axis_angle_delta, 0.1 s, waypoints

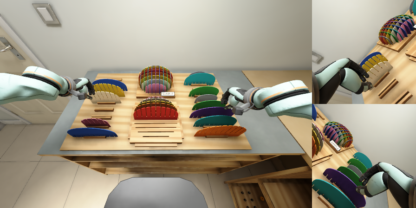R 424 -278 1009, 11 0 -99, 99 0 11, 10, tips 12 27 105, 18 50 105, 3 49 105. L 477 281 1008, 12 0 -99, -99 -1 -12, 11, tips 12 -26 104, 17 -51 106, 3 -49 106. Base. Head 0 45. Camera 140 0 1369, 62 0 -78, 0 -100 0

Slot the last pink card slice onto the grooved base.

right position: -0.8 0.0 0.4; rotation: 0.13 -0.99 -0.01 0.2; gripper: 1.0; thumb: 0.0 0.1 -0.1; index: 0.1 0.0 0.0; middle: 0.0 0.0 0.0
left position: -0.8 0.0 0.4; rotation: 0.30 -0.60 -0.74 0.5; gripper: 1.1; thumb: 0.0 0.0 0.0; index: 0.0 0.1 -0.1; middle: 0.0 0.0 -0.1
base: -6.5 0.0 0.0
head: -0.8 -0.8
